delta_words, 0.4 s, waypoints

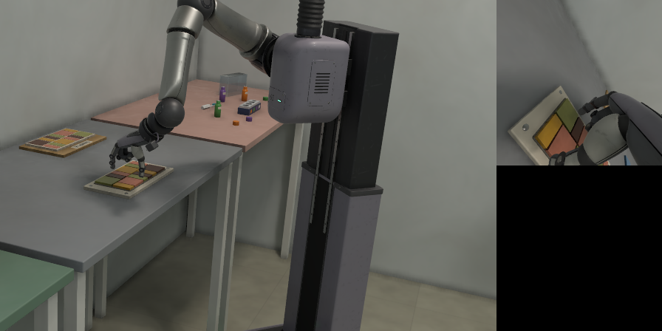R -255 546 1607, -4 98 18, -95 -10 30, 45, tips 13 0 104, 12 79 105, 6 36 62, -8 34 55. Base. Camera 605, 3 30 95, 100 -9 0

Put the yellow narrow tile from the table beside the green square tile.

R right 13 up 74 away 63 tipnear 8 cw 1 tipright 2 open 1t500501500i500500500m500500500r500500500 B500500500
